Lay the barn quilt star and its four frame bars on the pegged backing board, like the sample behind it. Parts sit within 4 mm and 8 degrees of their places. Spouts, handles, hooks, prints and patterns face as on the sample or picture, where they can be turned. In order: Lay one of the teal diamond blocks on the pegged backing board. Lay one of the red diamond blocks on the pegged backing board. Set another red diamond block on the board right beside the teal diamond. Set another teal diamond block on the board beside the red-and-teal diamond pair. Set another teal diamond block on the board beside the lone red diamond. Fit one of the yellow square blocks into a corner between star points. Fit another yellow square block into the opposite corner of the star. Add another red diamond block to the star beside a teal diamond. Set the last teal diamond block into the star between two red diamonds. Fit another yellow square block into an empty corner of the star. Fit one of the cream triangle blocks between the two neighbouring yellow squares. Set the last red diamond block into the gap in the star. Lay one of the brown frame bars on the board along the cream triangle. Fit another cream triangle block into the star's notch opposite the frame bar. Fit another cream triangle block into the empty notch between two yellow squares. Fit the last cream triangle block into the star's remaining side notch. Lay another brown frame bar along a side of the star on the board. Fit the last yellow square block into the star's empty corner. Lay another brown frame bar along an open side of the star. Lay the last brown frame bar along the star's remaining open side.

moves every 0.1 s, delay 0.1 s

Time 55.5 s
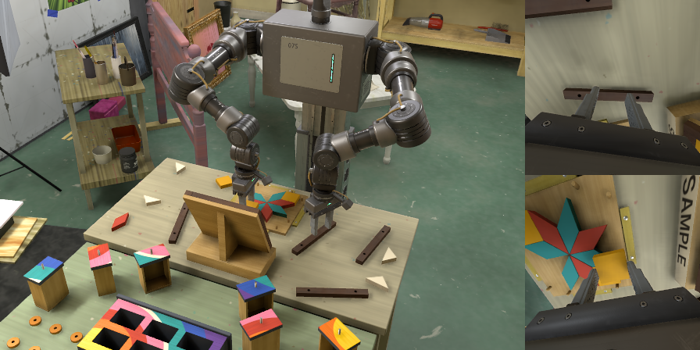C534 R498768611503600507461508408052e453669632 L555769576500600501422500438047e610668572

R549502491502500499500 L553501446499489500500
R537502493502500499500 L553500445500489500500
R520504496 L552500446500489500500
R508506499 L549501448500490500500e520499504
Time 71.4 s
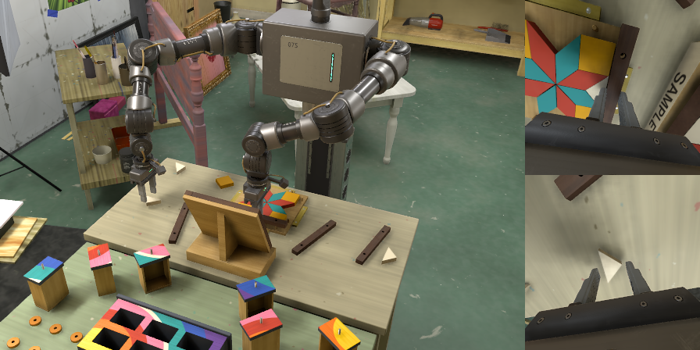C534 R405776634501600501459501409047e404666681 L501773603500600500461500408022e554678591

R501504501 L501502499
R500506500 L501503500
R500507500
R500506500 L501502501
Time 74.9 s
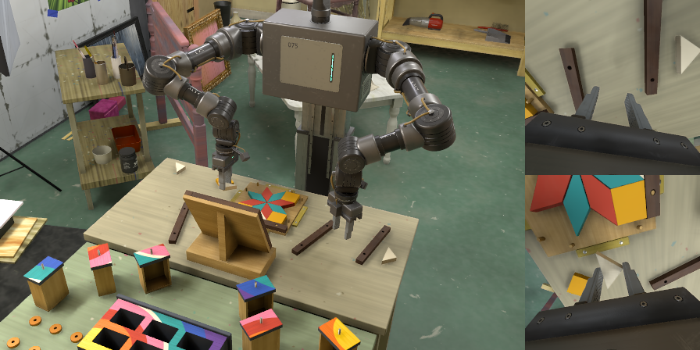C534 R479768642496599491460490409036e428671649 L572769575500600500560500420047e626672574

R575500511497500501500e589505444 L564500478500473500500
R574500510498500501500e598500453 L563501478500474500500
R567500509497500501500e597491462 L557503480500477499500
R553502508e579491477 L545507485500481499500e532505516
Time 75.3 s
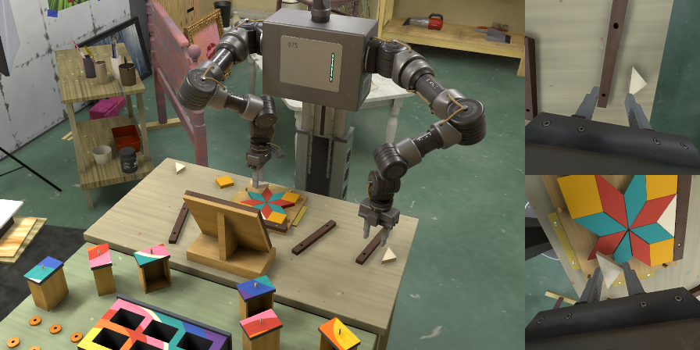C534 R507768644494599487461486409036e462671629 L596769566499600500583500445047e647671580

R535504506499500500500 L530510490500487500500
R516505503 L514512495500494500500
R504505501 L503512498
R499505500 L499511500
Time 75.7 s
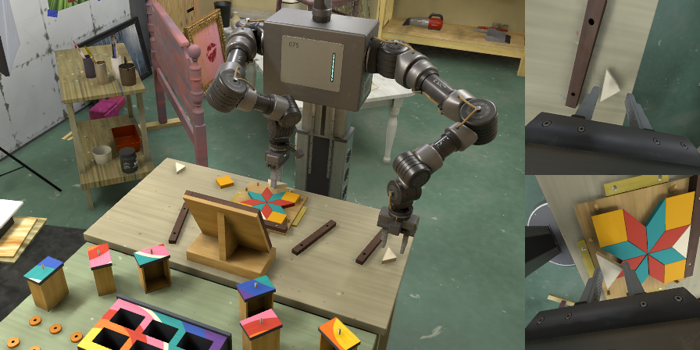C534 R516770646494599487461485409036e476672626 L604774563500600500589500455047e652674583

L499508500
hold
hold
hold
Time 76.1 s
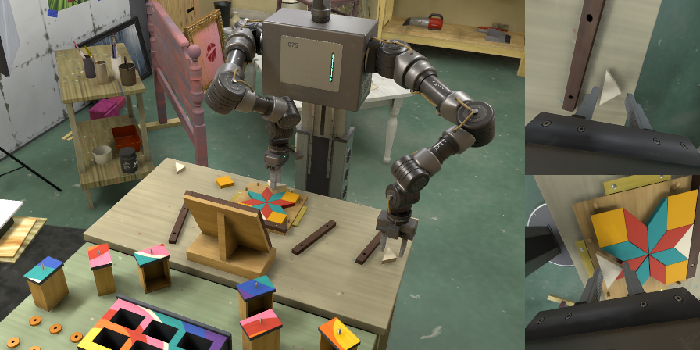C534 R516771646494599487461485409036e476672626 L604776563500600500589500455047e652675583

hold
hold
hold
R500501500499500500500 L500501500
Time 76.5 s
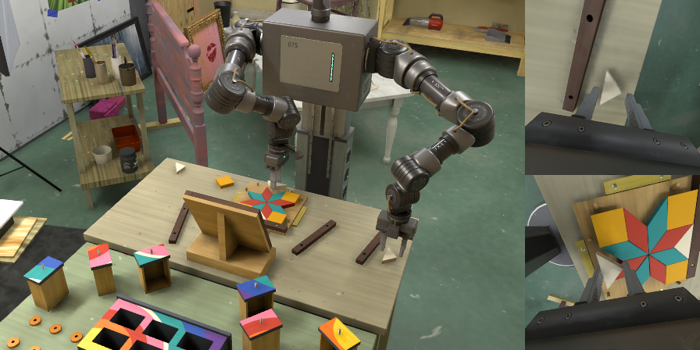C534 R516771646494599487461485409036e475672626 L604776563500600500589500455047e652675583

R500503499 L499502501500499500500
R499505499 L499504501
R499507499 L499505501
R499508500 L500507500
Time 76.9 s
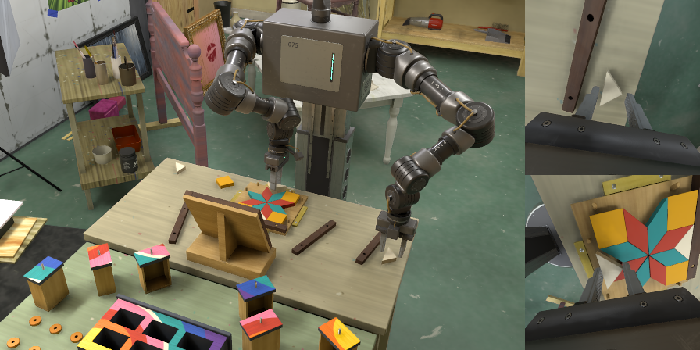C534 R516772645494599486461485409036e475674626 L603777563500600500589500455047e651676583

R500509500 L500508500
R500508499 L500507500
R499506498 L499505500
R499504499 L500503500
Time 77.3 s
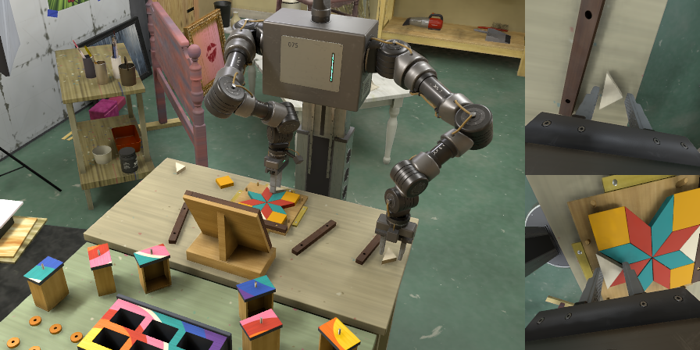C534 R516775645494599486461485409036e475677627 L603780563500600500589500455047e651677583

R499502499500500500510 L500502500500500500485
R500501500500500500508
hold
hold
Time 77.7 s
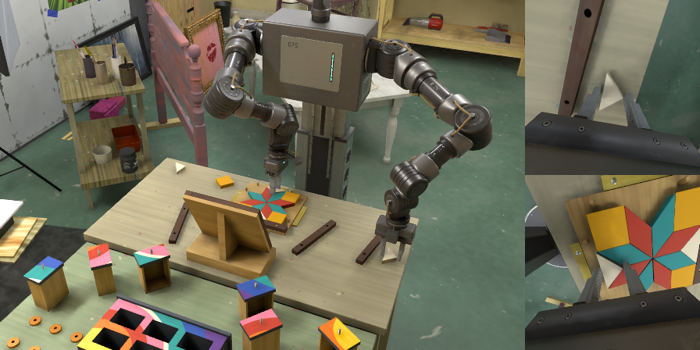C534 R515776645494599486461485409046e474677627 L603780563500600500589500455036e651678583

hold
hold
L500498501
R499500498 L500490501
R498499496 L499481501500501500500
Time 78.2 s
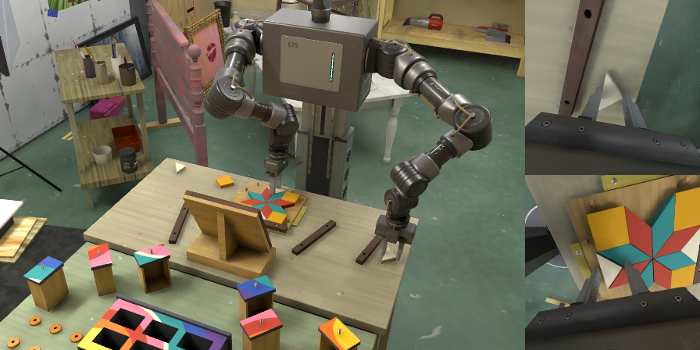C534 R515776645494599486461485409044e474677627 L603779564500600500589500455036e651677583

R498498496 L494474504500507500500
R499495498 L486473508500515500500
R499489501 L474480517500528501500e488488492
R495484503500501500503 L463489525501540502500
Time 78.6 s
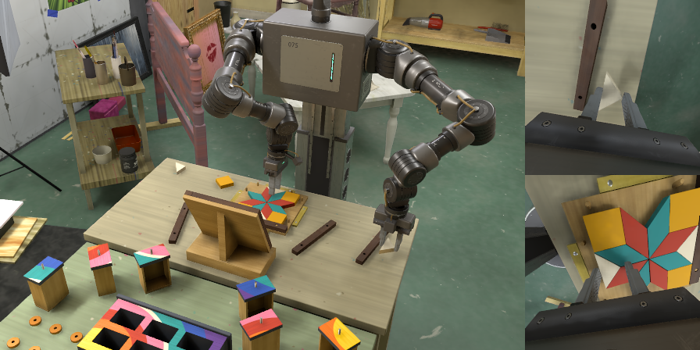C534 R515774644494599486461485409044e473675627 L599770567499600500580501440036e651672582

R484482508500505499500 L456495531500548503500
R469484514501509498500 L453498532500552503500
R453490522502514497500 L452499532499553503500
R440496528502518497500 L451500533499554503500e459502486
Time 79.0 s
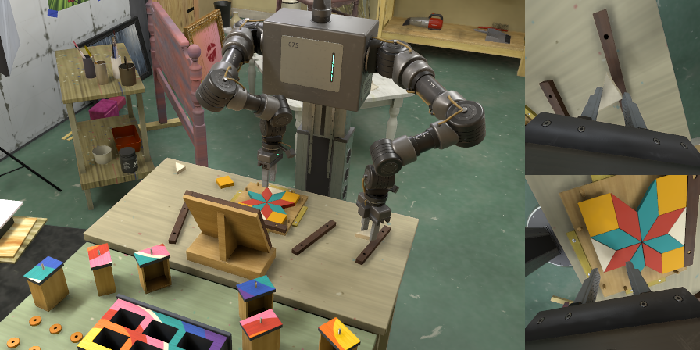C534 R505768648495599487452486413047e463670629 L582769579496600501526502403036e639673577

R433500532502520497500 L451500534499553504500e457503488
R432501533502521497500e416501542 L452499533498552504500e455502489
R433500533503521497500e409499558 L453499533498552504500e452504491
R433500533503521497500e407497575 L453500533497553504500e450503494
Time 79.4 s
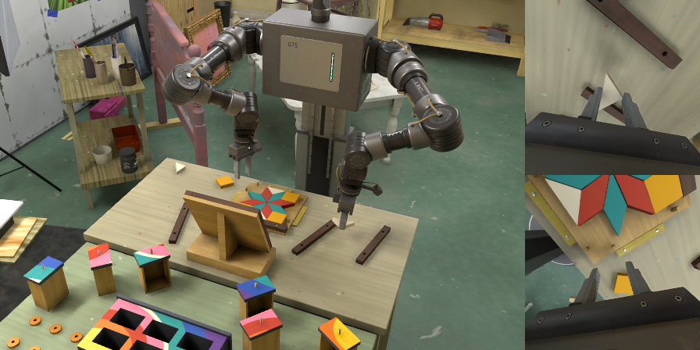C534 R480768661496600491430491429047e433671645 L564769592493600503458500409036e622674573

R433500533503520497500e410494593 L452500533497553504500e447504496
R432501533503520498500 L451499534496553505500e446504499
R432501533503521498500 L451499534495553505500e446503501
R433500532503521498500e451498628 L453499533495553506500e446502504
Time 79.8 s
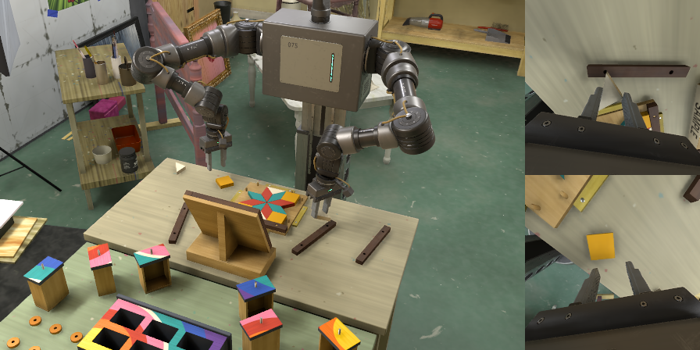C534 R455769674498600496413496450047e403668683 L546769605490599504409492458036e601675573

R434500532503521498500e468503627 L454500532495552505500
R435500532503520499500e485503613 L456500531495551505500
R445504528502517499500e498497580 L462501526495542505500
R459508520502512500500 L472503519496532504500
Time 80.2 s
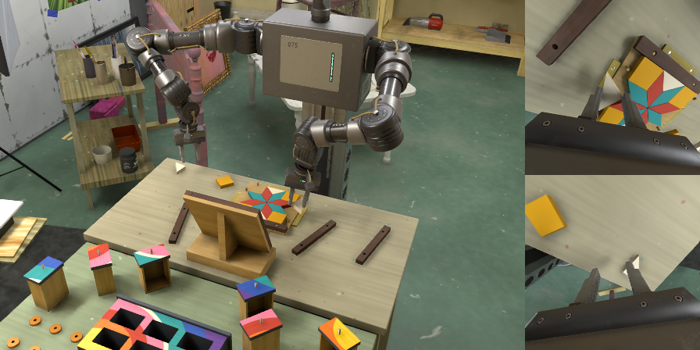C534 R431769687500600499403500474047e396668726 L530769617487599506404486523036e582675577

R477512511501507500500 L485505510498518502500
R491513503 L494506504499508501500
R499512500 L499505500
R501509500 L500504500
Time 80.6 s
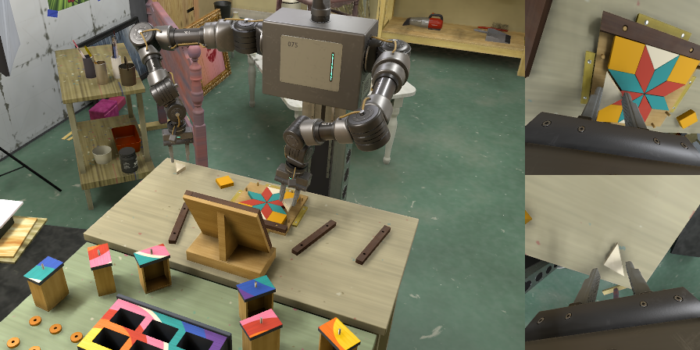C534 R426774690501600500402501480047e397669731 L526771620486599506409484539036e577677579

R500505501
hold
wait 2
R501501499500501500500 L501501500
R500502499 L501502500501501500500
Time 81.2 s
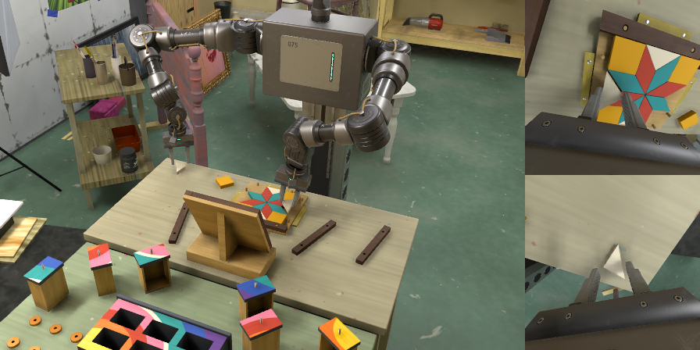C534 R426775690500600500402501480047e397669731 L526771620486599506409484538036e577677579

R500504500 L501505500
R500506500 L501507500
R500507500500500501500 L500509500
R500507500 L499508500
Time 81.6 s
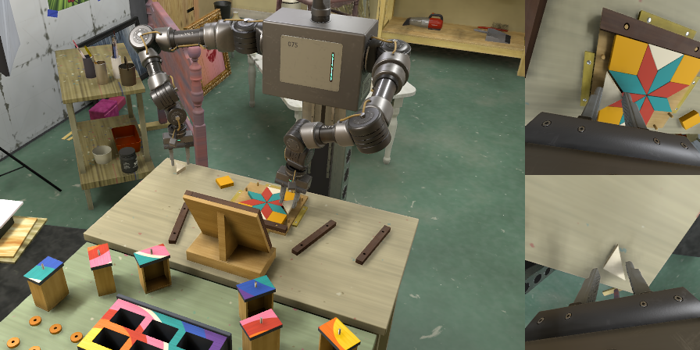C534 R426777690500600500402501481047e397670730 L526773620486599507409484539036e578679579

R500506500 L498507500
R501505500 L499506501
R500504500 L499504501
R500502500500500500485 L499502501500500500510
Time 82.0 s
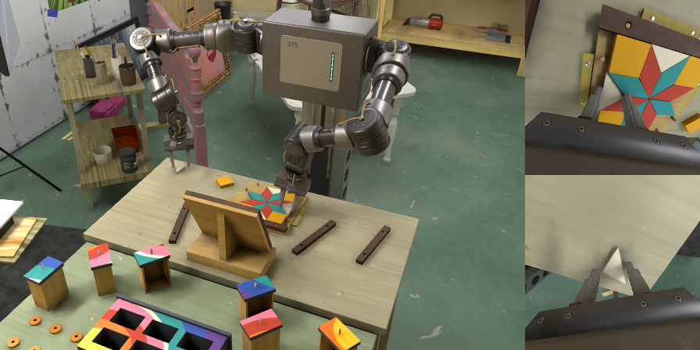C534 R426779690500600500402500481047e397671728 L525776620486599507409484539036e578681580

L499501500500500500508
R501500500
hold
R501498500
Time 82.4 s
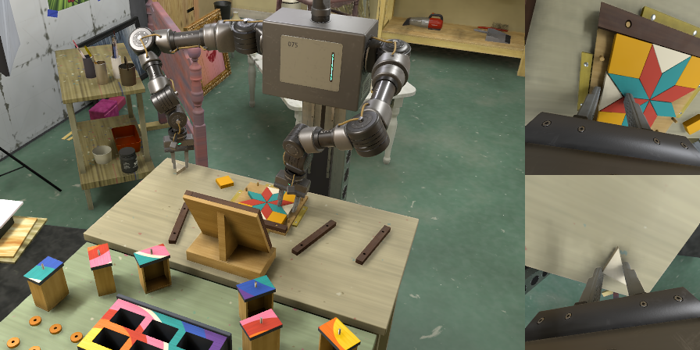C534 R425780690500600500402500481036e397671728 L525777620486599507409484539044e577682580

R500491500 L498500501
R501481499 L496499502
R507474495500502499500 L497497502
R517473487500505499500 L499495501
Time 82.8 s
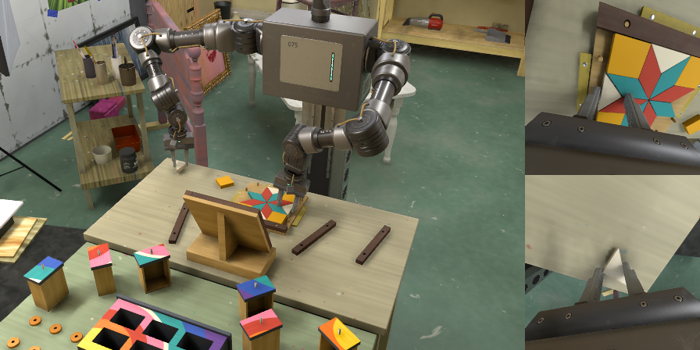C534 R426775689500600500402500481036e397669730 L524776621486599507409484539044e576682580

R532480474499509498500 L502489499
R547489463499511497500e501502437 L505484496500500500489
R557496455499514496500 L517482489499501499500
R560499453500515496500 L533485481499503498500
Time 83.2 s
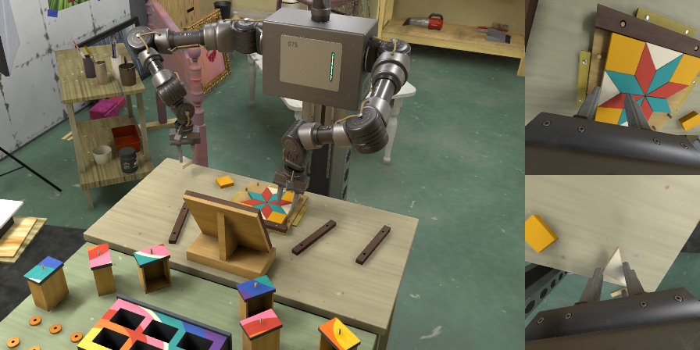C534 R439769679503600499400503493036e397670710 L525772620486599507409484539040e578678579

R561499452500516496500 L551490471498505497500
R562499453500515496500 L564496464498506496500e560484486
R562499453499516495500 L572500460498506496500
R561500454500516495500 L573500459498506496500
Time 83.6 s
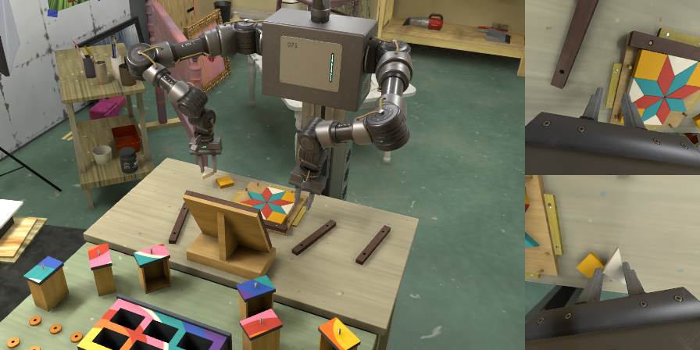C534 R461768660507600497401508513036e406674678 L544769608490599505412489545033e599672573

R561500454500516495500e543507437 L572501459498506496500
R558500455500514496500e544504443 L571500460498507496500
R549501462500512496500e538504457 L572500459498507496500
R537502471500510497500 L570501461498506496500
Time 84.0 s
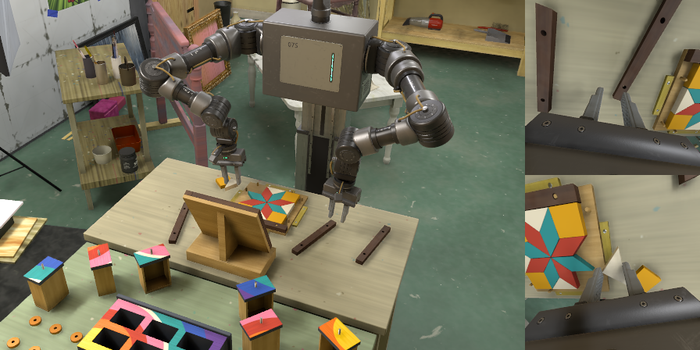C534 R483769642513599495406513532036e422676656 L571769592495600503415494553033e628667574

R521504484 L558505467498505496500
R509505493 L543508475498504497500e530498511
R501505499 L523512486
R498504500 L510513494499501499500
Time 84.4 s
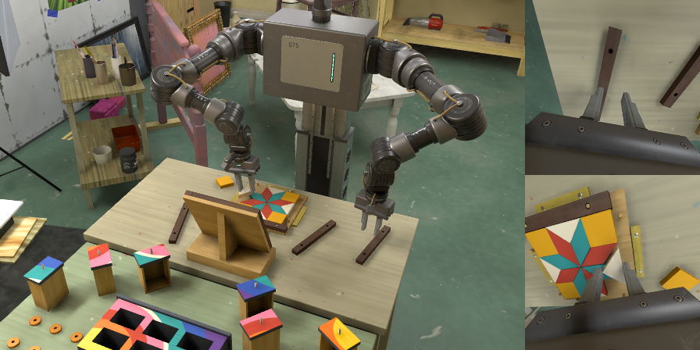C534 R491770635514599495409515538036e426678652 L592771579499600501419499558033e642666578

L502512499
L500509500
R500500501 L500505500
hold
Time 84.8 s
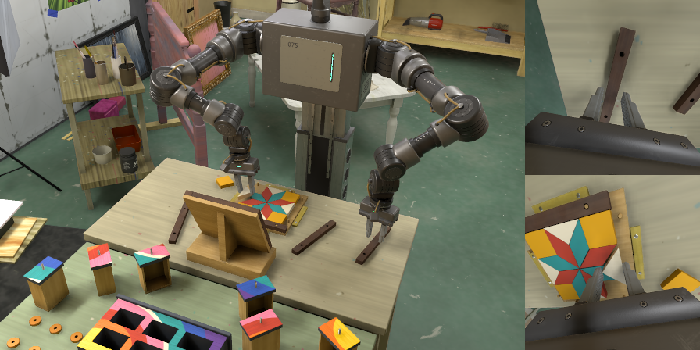C534 R491771635514599494409515538036e426679652 L593775578500600500419500559033e642669578

hold
hold
R500501500500501500500 L499501500
R500503500 L499503500
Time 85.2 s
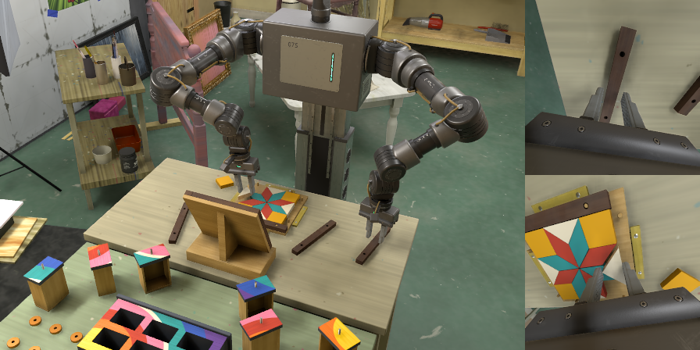C534 R491771636514599494409515539036e426679652 L593775578500600500419500559033e642669578

R499505500 L500505500500500499500
R499507500 L500506500
R500508500 L500507500
R501509500 L499507500
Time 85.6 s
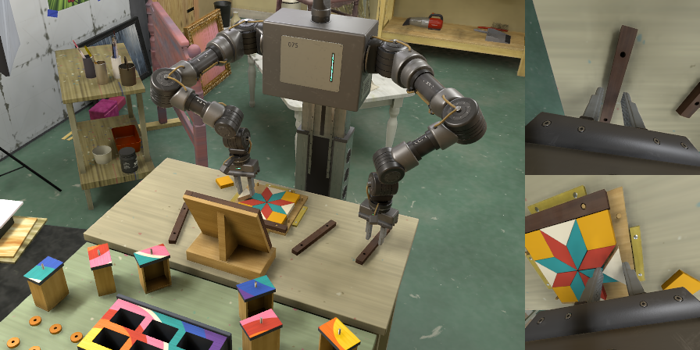C534 R490773635514599494409515539036e426681653 L593778578501600500419500558033e641670578

R502507500 L500506500
R502506500 L500505500
R502504500 L500503500
R501503500500500500510 L500502500500500500482
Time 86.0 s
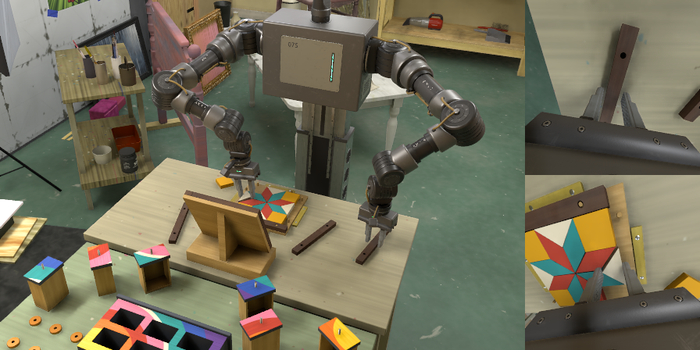C534 R491776635514599494409515539036e427683653 L593780578500600500419500559033e640672577

R500501500499500500509
hold
R500500500
hold
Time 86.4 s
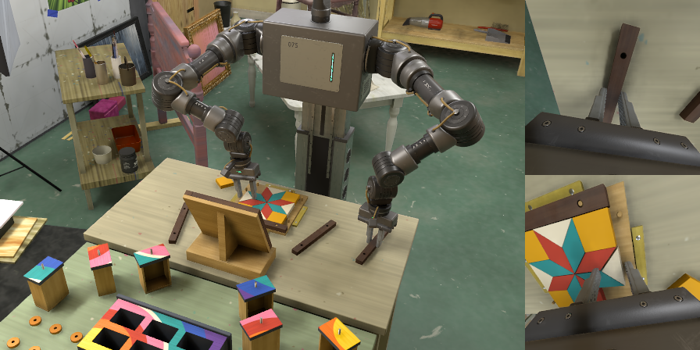C534 R491776635514599494409515539045e427683653 L593780578500600500419500559022e640672578

hold
L500498500
R502500499 L500490500500500500504
R504499498 L499481501
R504498499 L492474506
R502495500 L481474513500498500500
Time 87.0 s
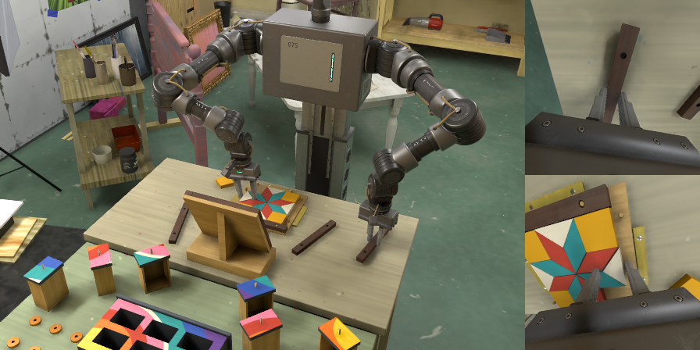C534 R492776635514599494409515539045e428683652 L593776579500600500419500558022e641668577

R500489501500501500500 L463480524500496500500e467491488
R497484503501502500518 L447488534500494500500e446498484
R490482512502508501500 L436495541500494500500e429505484
R482485524504515502500 L433498543501494500500e421508489
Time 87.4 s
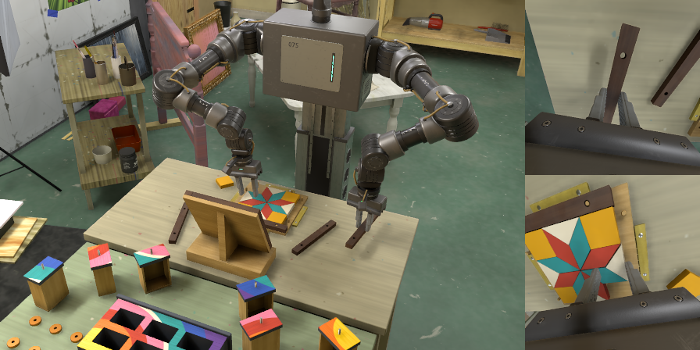C534 R492772636514599494410515541045e426679652 L578769589500600500416500554022e623667573

R474490538505524503500 L433499545501493500500
R467496547506530505500 L432499545500493500500
R463499551505533506500 L433500545500493501500
R464501550505532506500e481498521 L436500542500493501500
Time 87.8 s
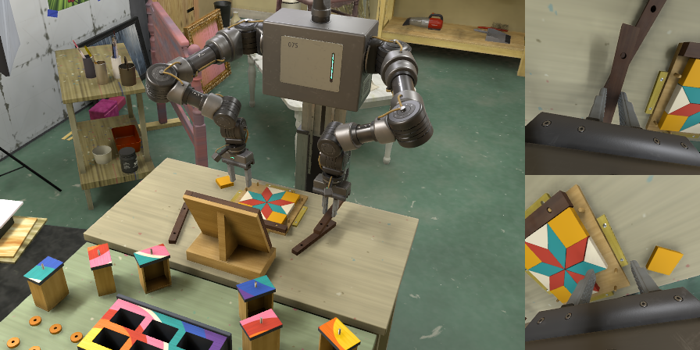C534 R482768650508600497427508568063e419677659 L553769606500600500411500546022e591671574

R470505542504527505500 L446502535500494501500
R478509532503521504500 L459504527500496500500
R488512519502513503500 L477507515500498500500e471506512
R495513509 L491508507
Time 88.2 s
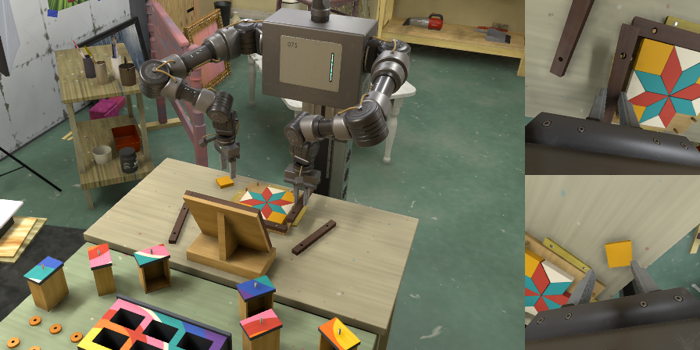C534 R472770666501600500454501589063e414679666 L534770620500600500408500540022e571675581

R499512501 L499507501
R501510499 L501506499
hold
L500501500500499500500
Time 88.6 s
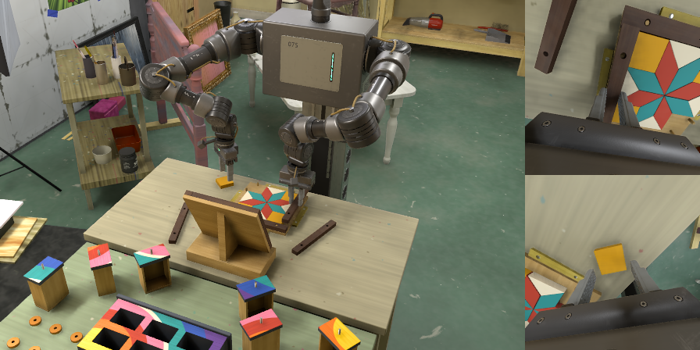C534 R471775667500600501456500590063e414683667 L533772620500600500408500540022e571676581

hold
hold
hold
R500500500
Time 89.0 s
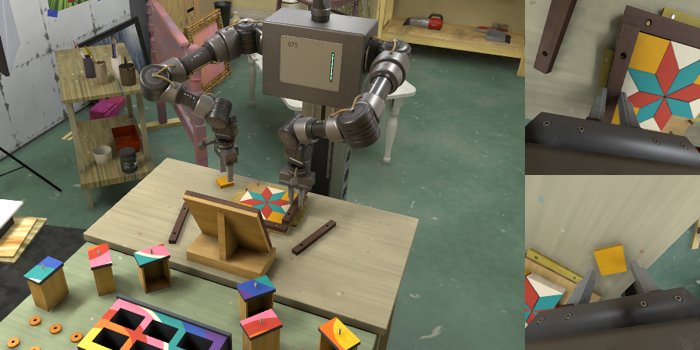C534 R471775667500600500456500590063e414683667 L533773620500600500408500539022e571676581

hold
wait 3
R500501500 L501500500
R500502500 L502501500
R500504500 L501502500
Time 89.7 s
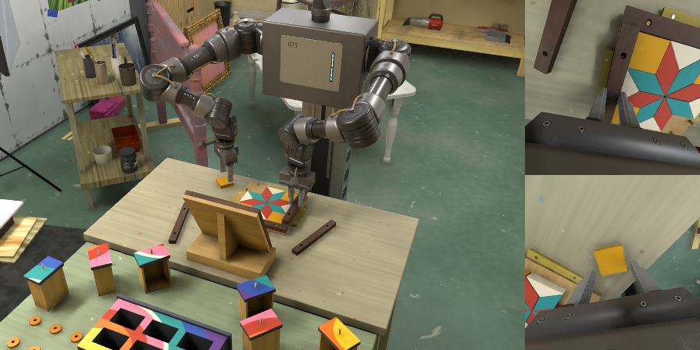C534 R471775667500600500456500590063e414683668 L533773620500600500408500539022e571676581

R500505500 L501502500
R500506500 L500502500
R500506500 L499503500
R500506500 L499503500
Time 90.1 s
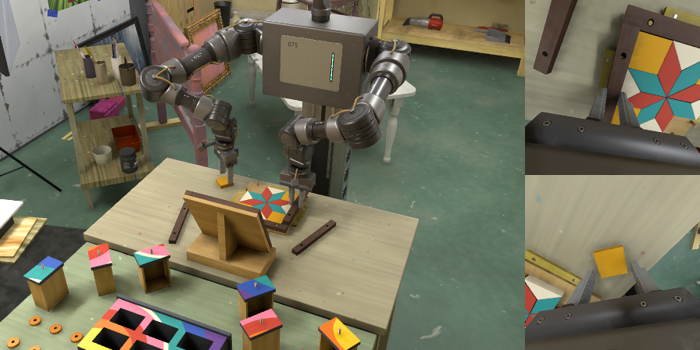C534 R471777667500600500456500590063e414685668 L533773620500600500408500539022e571677582

R500506500 L499504500
R500505500 L500504500
L500505500
L500503500
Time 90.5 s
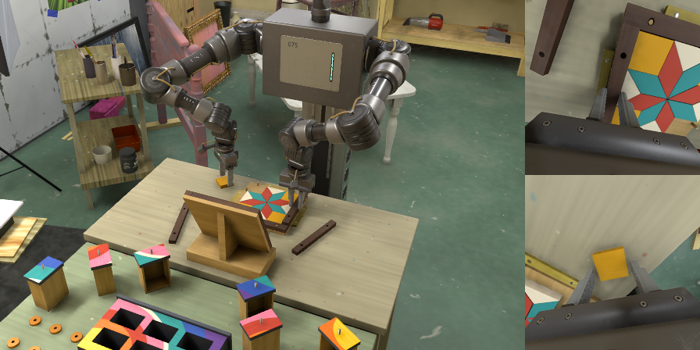C534 R471779667500600500456500590063e414686669 L533775620500600500408500539022e571678582

hold
hold
R500500500499500500485 L500500500500501500510
L500500500500501500508
hold
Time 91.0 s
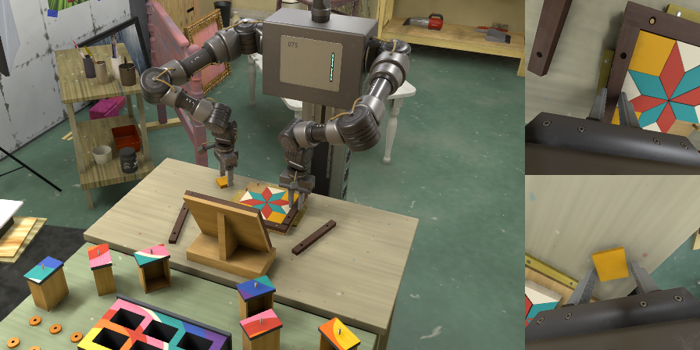C534 R471779666500600500456500590059e414686669 L533776620500600500408500540026e571679582

hold
L501499500
R501492500 L502495497
R501482500 L504489493499502500503
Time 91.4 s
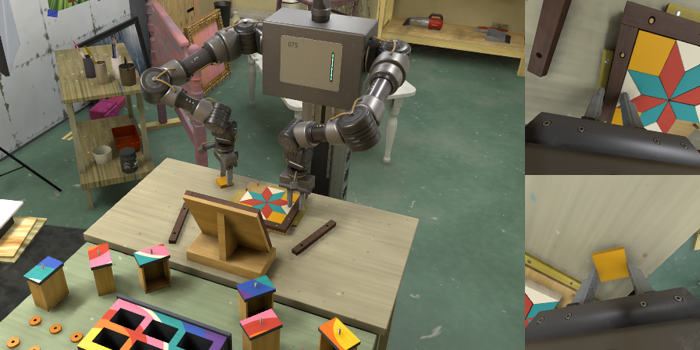C534 R471779666500600500456500590052e414686669 L533776620500600500408500540030e571678582

R507474497500496500500 L509484481500506500500
R514473493500490499500 L514483470500509500500
R529480486499480498500 L519487458500512500500
R542488480498471497500e531494461 L522493454500514500500
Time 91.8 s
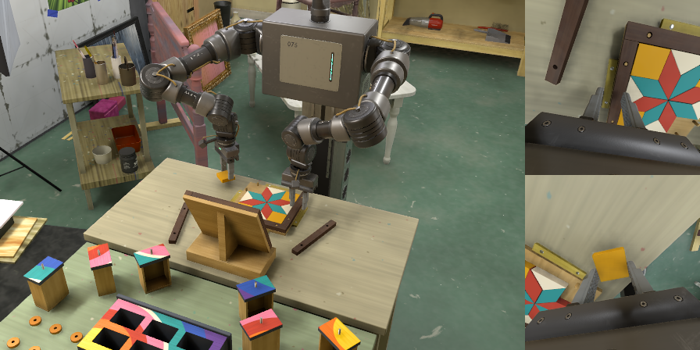C534 R474770665501600499449501586052e418679662 L536770612500600500412500547033e580672577

R552495475497465496500 L523497451500514500500
R554498475497464495500 L522500453500514500500
R547501478496468495500 L519504460500512500500e526493495
R535503484496475496500 L514508470500509500500
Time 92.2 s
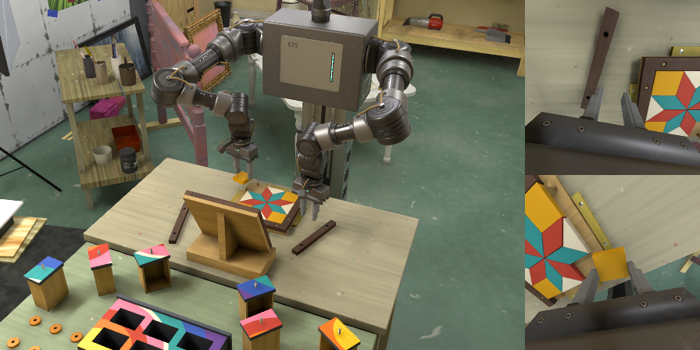C534 R493768655507600498417507555052e432681647 L544769594500600500422500563033e593668573

R520505491497485498500 L507511482500505500500
R509505496 L503513493500503500500
R502505499 L501513499
R500504500 L500510500
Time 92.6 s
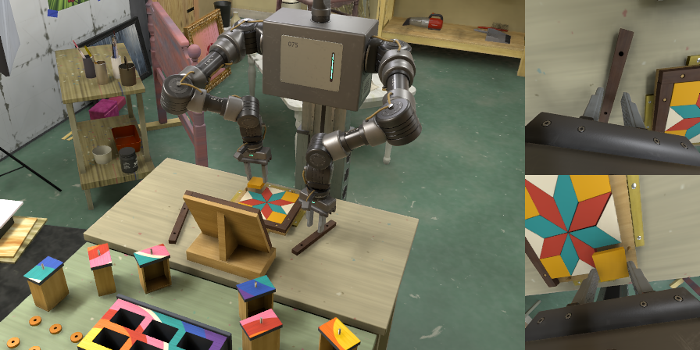C534 R500770651510599496409511539052e436683645 L547773587500600501427500568033e595670573

R500502501500500500500 L500506500
hold
hold
hold
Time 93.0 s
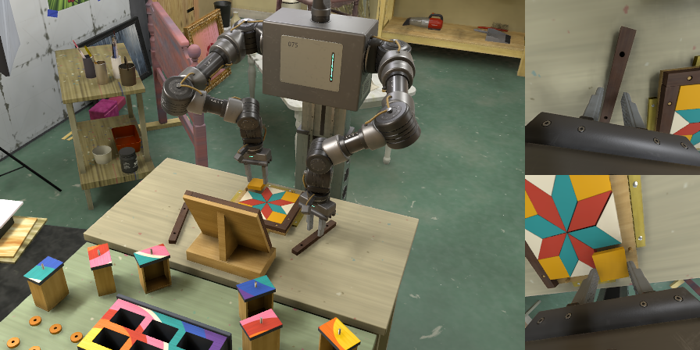C534 R500771652510599496409511539052e436684645 L547776587500600500427500568033e595671573

R499501500 L499501500
R498503500 L499502500
R498505500 L499504500
R499507500 L500506500
R500508499 L500507500
